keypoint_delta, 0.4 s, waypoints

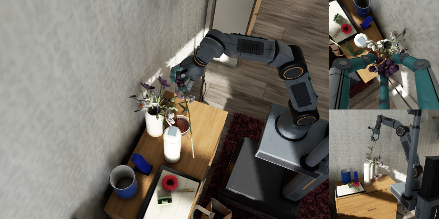R 43 1025 734, -45 89 1, -17 -10 98, 33, tips 0 -27 146, 20 12 146, -20 12 147. Camera 1611, -1 86 51, 100 2 0

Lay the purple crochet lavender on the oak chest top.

R537573603544506478574530448t500503499i494497498m506498498
